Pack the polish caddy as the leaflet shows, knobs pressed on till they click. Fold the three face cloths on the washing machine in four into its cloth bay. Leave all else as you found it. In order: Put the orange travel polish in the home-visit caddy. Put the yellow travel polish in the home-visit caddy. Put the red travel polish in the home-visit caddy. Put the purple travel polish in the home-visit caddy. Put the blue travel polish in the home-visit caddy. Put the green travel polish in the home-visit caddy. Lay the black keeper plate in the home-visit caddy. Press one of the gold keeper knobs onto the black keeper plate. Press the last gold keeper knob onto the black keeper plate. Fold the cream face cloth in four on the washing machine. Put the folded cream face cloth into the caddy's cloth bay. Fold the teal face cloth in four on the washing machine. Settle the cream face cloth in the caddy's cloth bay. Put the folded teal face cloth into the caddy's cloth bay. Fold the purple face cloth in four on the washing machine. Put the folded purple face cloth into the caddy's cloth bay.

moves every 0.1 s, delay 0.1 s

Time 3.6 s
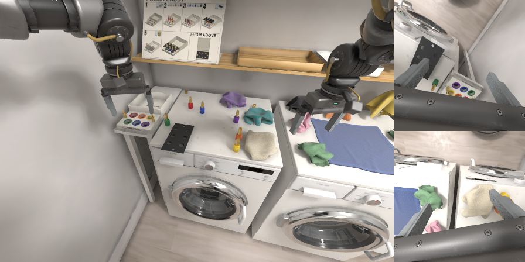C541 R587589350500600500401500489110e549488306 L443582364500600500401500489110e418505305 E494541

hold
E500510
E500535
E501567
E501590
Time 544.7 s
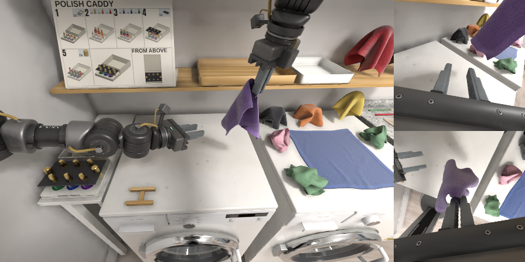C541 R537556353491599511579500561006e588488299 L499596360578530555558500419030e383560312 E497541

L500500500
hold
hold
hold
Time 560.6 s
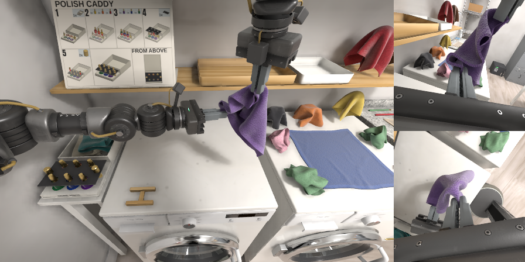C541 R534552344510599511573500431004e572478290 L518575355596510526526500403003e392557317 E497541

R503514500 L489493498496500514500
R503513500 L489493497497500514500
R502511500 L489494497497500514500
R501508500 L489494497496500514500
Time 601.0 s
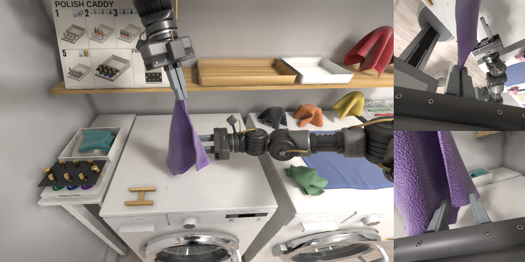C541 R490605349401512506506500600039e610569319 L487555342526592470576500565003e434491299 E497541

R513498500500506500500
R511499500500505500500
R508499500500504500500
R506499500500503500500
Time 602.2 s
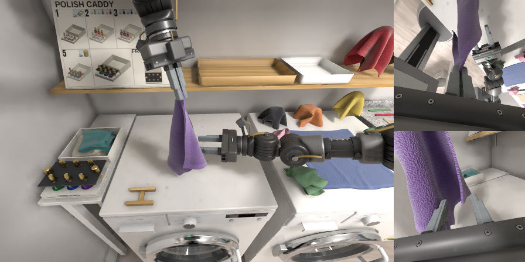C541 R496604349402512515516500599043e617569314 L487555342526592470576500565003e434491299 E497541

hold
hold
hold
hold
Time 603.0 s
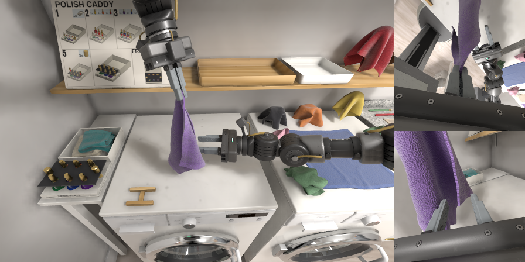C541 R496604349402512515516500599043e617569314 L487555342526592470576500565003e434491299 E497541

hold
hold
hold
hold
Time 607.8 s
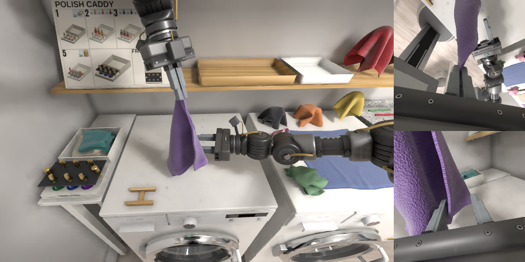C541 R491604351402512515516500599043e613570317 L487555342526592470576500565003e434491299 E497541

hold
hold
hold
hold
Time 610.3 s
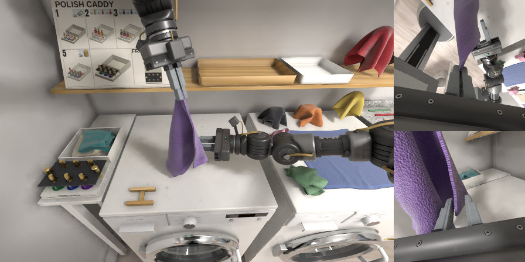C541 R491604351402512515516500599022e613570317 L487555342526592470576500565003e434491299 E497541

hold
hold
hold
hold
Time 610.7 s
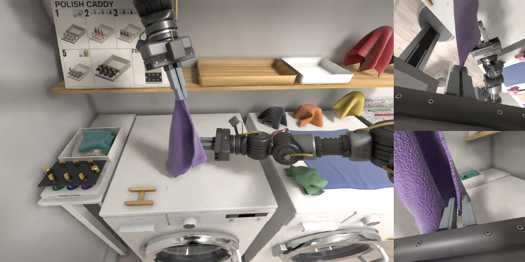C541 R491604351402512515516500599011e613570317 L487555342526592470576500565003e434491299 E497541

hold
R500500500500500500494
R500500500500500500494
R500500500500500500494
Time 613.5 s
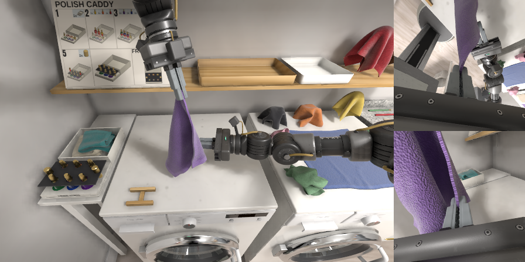C541 R491604351402512515516500599004e613570317 L487555342526592470576500565003e434491299 E497541

hold
hold
hold
hold
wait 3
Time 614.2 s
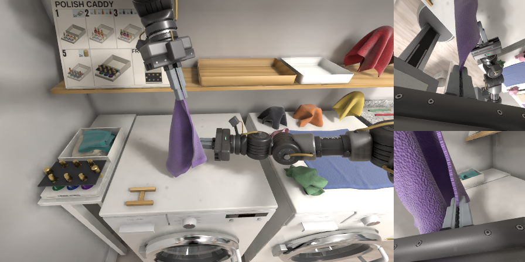C541 R491604351402512515516500599004e613570317 L487555342526592470576500565003e434491299 E497541

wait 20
R501498500500500499500 L499500500500501500500
R501497501501500498500 L498500501501502499500
R501495502501499497500 L498500501501503499500
R501494502500499497500 L498500501502504499500
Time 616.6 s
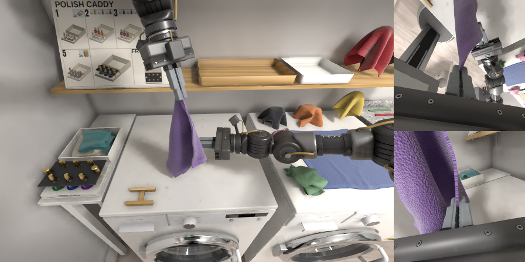C541 R491603351402513515515499599004e613569317 L487555342526592470577499564003e434491299 E497541

R502492502500499497500 L497501501502506500500
R503491502500499496500 L497501502503507500500
R503490502500499495500 L497501502503508499500
R503490503500498495500e499480502 L496501503503508499500
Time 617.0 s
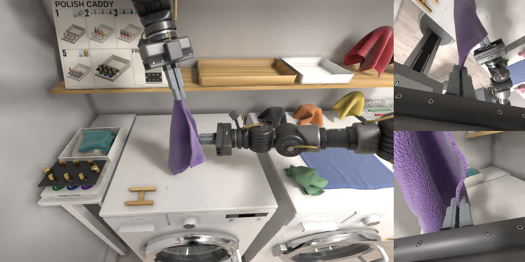C541 R492600352403518514514499599004e614565317 L486555343524592470582497557003e435490299 E497541

R503490503500498494500 L495501503503509499500
R503489504500498494500 L494501503504510498500
R503488504501498493500 L495502503505512498500
R504487504501497493500 L494502504505512498500
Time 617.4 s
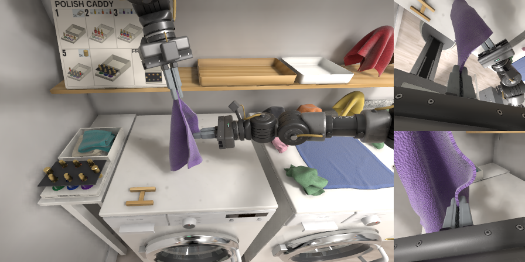C541 R494596354404527511511497599004e613554318 L484556344522594472590492544003e435489297 E497541

R504486505501497492500 L494502504505513499500
R505487506500498492500 L494503504505513499500
R505487506500498492500 L494504504505514498500
R505487505500497492500 L494504505505515498500
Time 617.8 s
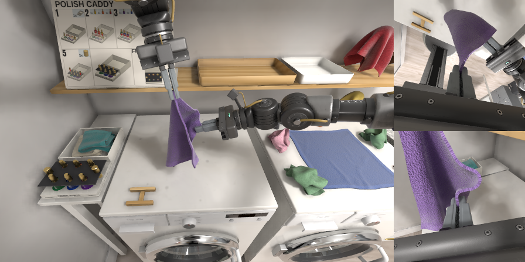C541 R495591356407536509508496600004e613548318 L482557345519595475595489529003e436488296 E497541

R505487505501497491500 L493504505506515498500
R505488505501497490500 L493504505506515498500
R506489506500497490500 L493505505506516498500
R506489507500497490500 L493505505506516498500
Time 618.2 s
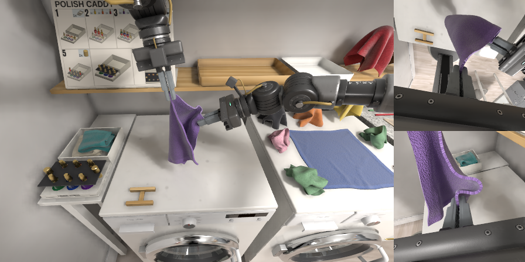C541 R498586358412547505503494600004e610538317 L479559347517596478598484508003e436487295 E497541

R507490507500496490500 L493506505507517498500
R507490506501496490500 L493506506507517498500
R507490506501497490500 L492506506507517498500e497501501
R506491506501497490500 L492507505506517498500e495503503
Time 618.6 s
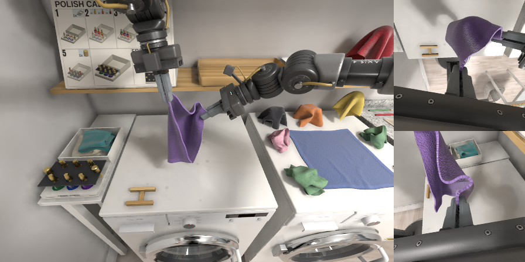C541 R500582360419558501497494600004e606529317 L476561350515597483597482483003e435486294 E497541

R507492507500497490500 L492508505506517498500e494503503
R507494507500497490500 L492508506506517498500e494502502
R507494507501497490500 L493508506506516498500e493502502
R507495507501496490500 L494508506507516498500e492502503
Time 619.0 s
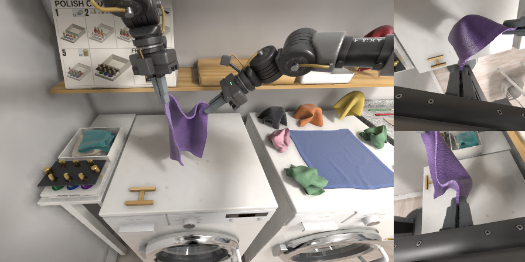C541 R503579363427569499493494600004e601521317 L473564352514598488590482460003e433487295 E497541

R507496506501496490500 L494508505507517498500e490503504
R507497506500497490500 L493508506507517498500e489504504
R507498506500497490500 L492509506506516498500e489504504
R507499507500497490500 L493509505506516498500e489505505
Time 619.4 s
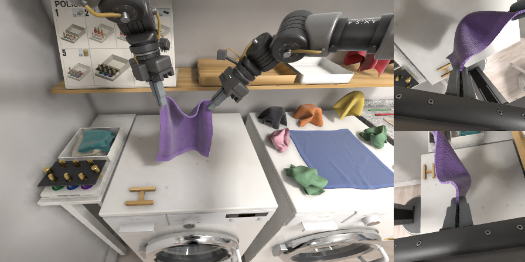C541 R506577366437578496487495599004e593514317 L471567354515599494578485439003e429488297 E497541

R507500507501497490500 L494509505506515498500e488505505
R506500506501497491500 L495509505505515499500e488506505
R506500505501497491500 L495509504505514499500e488507506
R506501505500497492500 L495509504505513499500e487508506
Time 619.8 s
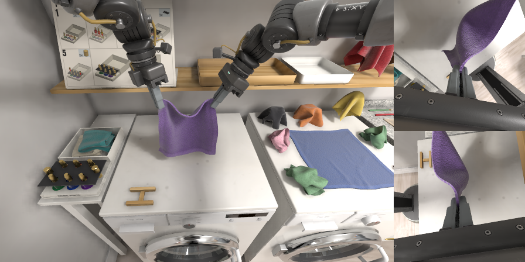C541 R509578369448585494482496598004e585508317 L468571357516599498563488423003e424491298 E497541

R506502506500498492500 L495508504505513498500e486509505
R506502505500498493500 L495508504505512498500e487508505
R505502504501498493500 L495508504504512499500e487510506
R505502504501498493500 L496507504504511499500e488509506
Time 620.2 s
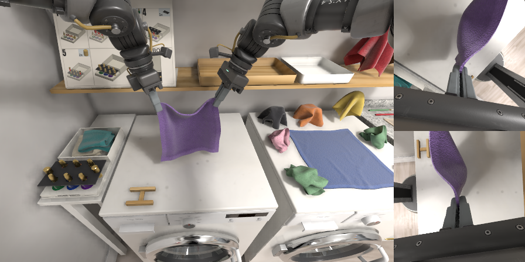C541 R511578371457590493479498598004e577505316 L466575358518598502549492413003e419494301 E497541

R505502504501498494500e486500502 L497507503504510499500e490507504
R504501504500498495500e488503503 L497506502504509499500
R504502503500498495500e488503503 L497506502503508499500
R504502503500498495500 L497505503503508499500
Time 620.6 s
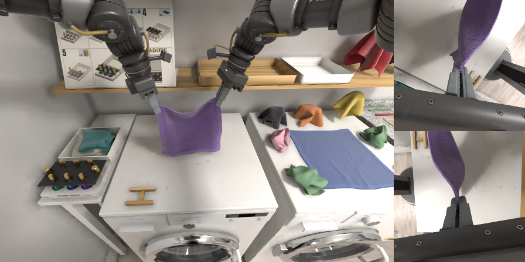C541 R513579372465593493476499597004e572505317 L465577359520598504537497407003e415497302 E497541

R503503503500499496500 L497505502502507499500
R502502502500499497500 L497504501502506499500e494505503
R502502501500499497500e494503503 L498503501502504499500e494506503
R502501501 L499502501502504500500
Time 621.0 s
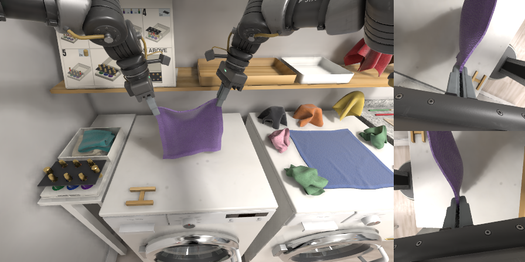C541 R514580373470595492475500597004e567505318 L464579360521598505528499404003e413498303 E497541

L500501501
R501500500500500499500 L500500500500501500500
hold
hold
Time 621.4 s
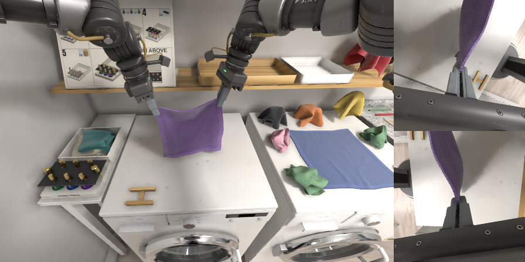C541 R515580374472596492474500597004e566506318 L463580360521598506526500403003e412499303 E497541

L500500500
hold
hold
hold
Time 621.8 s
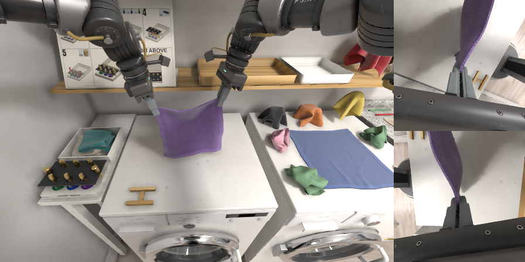C541 R515580374472596492474500597004e566505318 L463580361522597506526500403003e412499303 E497541

hold
hold
hold
hold
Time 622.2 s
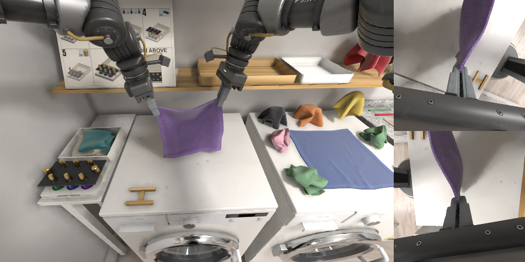C541 R515580374472596492474500597004e566505318 L463580361522598506526500403003e412499303 E497541

hold
hold
hold
hold
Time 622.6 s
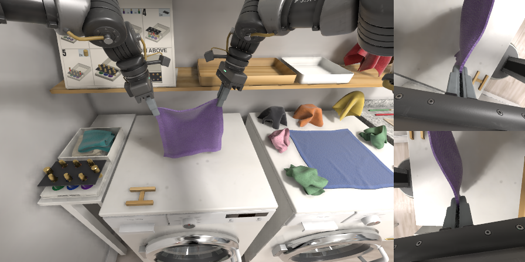C541 R515580374472596492474500597004e566505318 L463580361521598506526500403003e412499303 E497541

hold
hold
hold
hold
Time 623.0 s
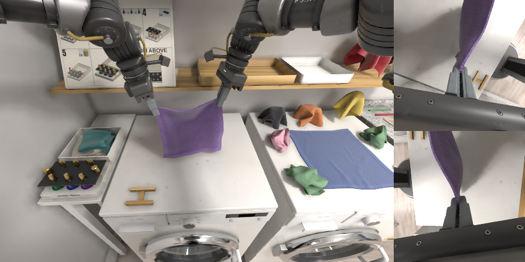C541 R515580374472596492474500597004e566505318 L463580361521598506526500403003e412499303 E497541

hold
hold
hold
hold
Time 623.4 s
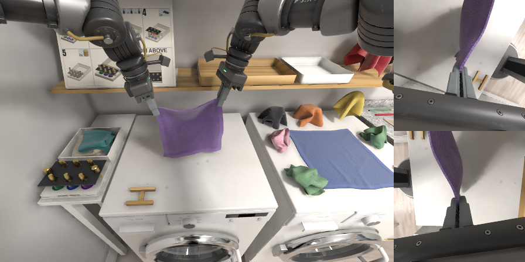C541 R515580374472596492474500597004e566505318 L463580361521598506526500403003e412499303 E497541

hold
hold
R501502496 L500502496
R503504492 L501505491
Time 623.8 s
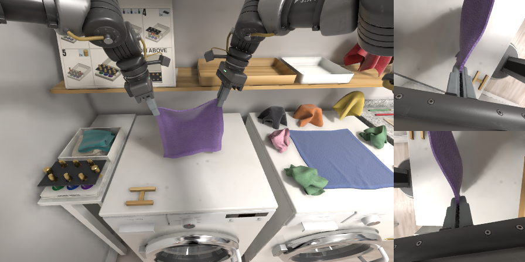C541 R515580374472596492474500597004e566505318 L463580360521598506526500403003e412499303 E497541

R505506489 L501507488
R505508489 L502507487
R505509487 L503509486
R504511486 L503510486
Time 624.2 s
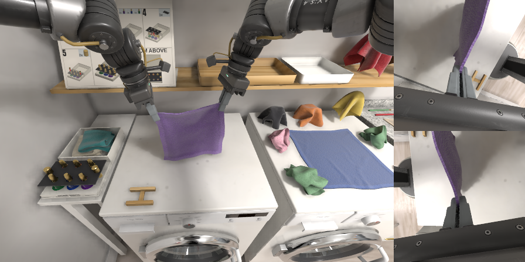C541 R516583370472596492474500597004e570505318 L464583356521597506526500403003e409499303 E497541

R505512485 L503512485
R505513484 L504513483
R505515481501500501500 L505516481501500500500
R505517480502500501500 L505517480502500500500
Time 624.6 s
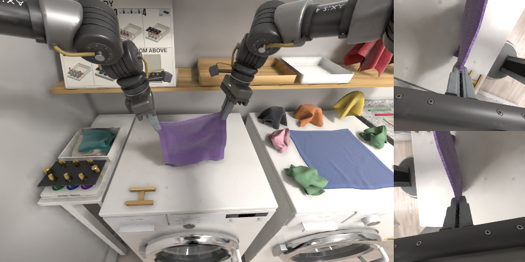C541 R518588364472596493474500597004e577506317 L466588350521597506526500403003e406500303 E497541

R506519479502500501500 L505519479502501501500
R506520479502499501500 L505520478502501501500
R506521478 L505521478
R506521478501500500500 L506521478502500500500
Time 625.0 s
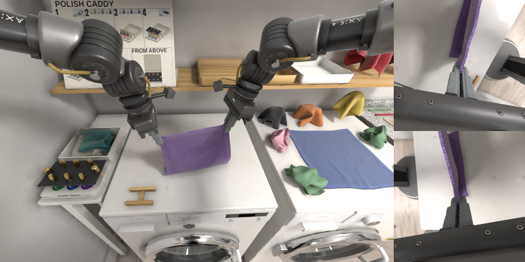C541 R521596355470595495474497596004e586509317 L468596341520598509526503403003e404502304 E497541

R505520479501500500500 L506520479
R505519479501500500500 L505519479
R505518479 L505518479
R506517480 L505517480
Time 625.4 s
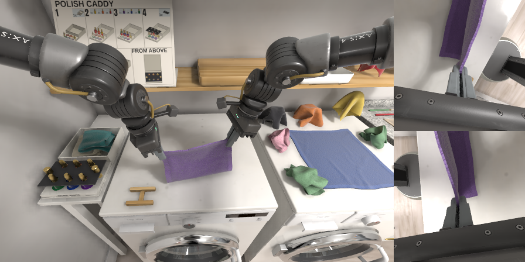C541 R523604347470595497474495596004e592512316 L470604333521597510526504404003e404506306 E497541

R506516481 L505516481
R505516480 L505516480
R505515480 L505515481
R505515480 L505515481
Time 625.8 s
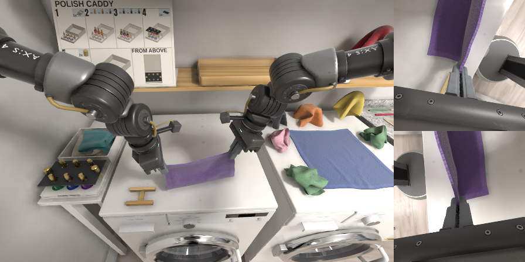C541 R525610339470595497474495596004e596515316 L472610325521597510526504404003e406509308 E497541

R505515481 L505515481
R505515482 L505515481
R505514482 L504514482
R505514481 L504514481
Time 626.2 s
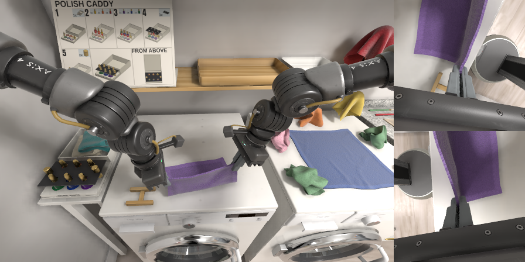C541 R527616332470595497474495596004e599519317 L474616318521597510526504404003e409512311 E497541

R504514481 L505514481e516505506
R504513483 L505513483e518504505
R503508490 L503508489e512503503
Le503503502
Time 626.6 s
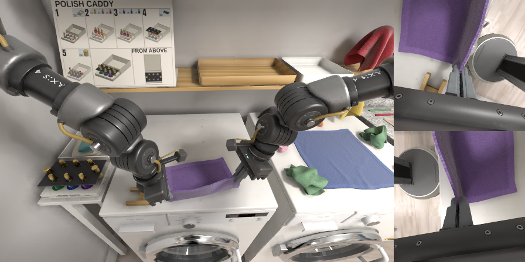C541 R529621325470595497474495596004e601522317 L476621311520597510526504404003e414514314 E497541

R500500499
hold
L500500500501500500500
hold
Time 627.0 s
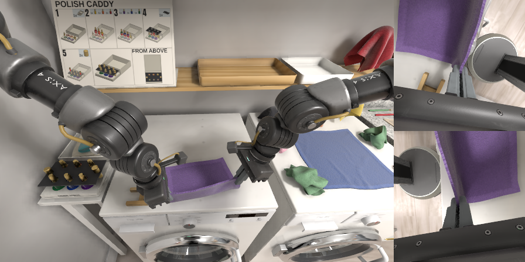C541 R529622324470595497474495596004e602523317 L476622311521597510526504404003e415515314 E497541

hold
hold
hold
hold
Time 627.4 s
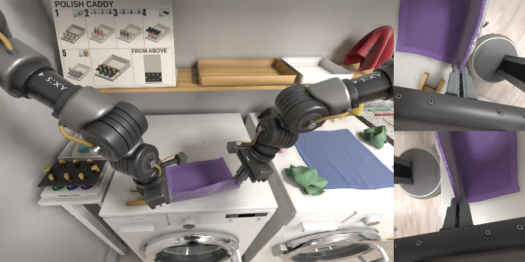C541 R529622324470595497474495596004e602523317 L476622310520597510526505404003e415515314 E497541

R498500508498500500500 L498500508498500500500
R497501515495500499500 L496500516495500499500
R495502519493500498500 L495501521493500498500
R495502518493500498500 L494503520493501498500
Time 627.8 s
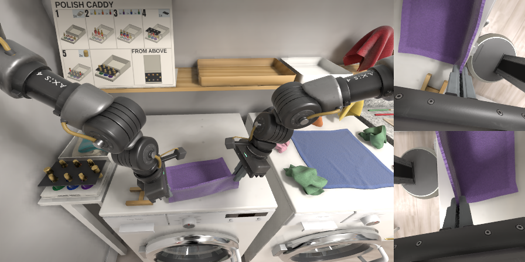C541 R528622328471595493474500597004e600523318 L475622315521598506526501404003e412516314 E497541

R495502517494500498500 L494503519493500498500
R497502516494500498500 L496503518493500498500
R497503516493500498500 L497503517493500498500
R497504516492500498500 L496504517493501498500
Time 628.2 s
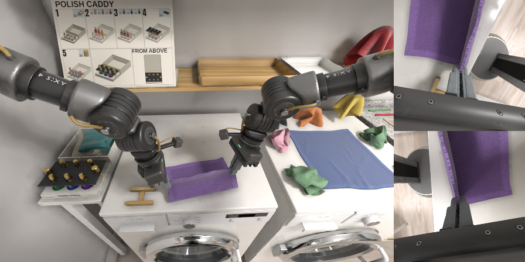C541 R526623335474595484474509596004e595525321 L473623322524597497526490404003e406520314 E497541

R496505516492500498500 L495504518492500498500
R496506515492500498500 L496505517492500498500
R497507514492500498500 L496507516491500498500
R498508513492500498500e479514510 L496508516491500498500
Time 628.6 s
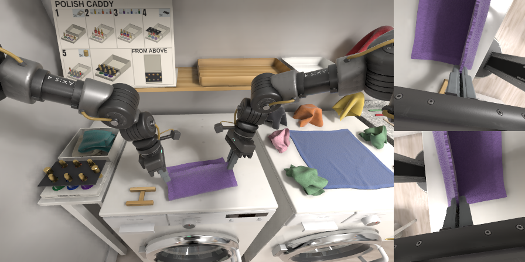C541 R525625341477593473475521594004e588527325 L472625329527595486525479405003e404525315 E497541

R498508513492500498500e480518510 L496509515492500498500
R498509513493500498500e480517509 L497509514493500498500
R498509512495500498500 L497509513495500498500
R498508511496500498500 L497508512496500499500
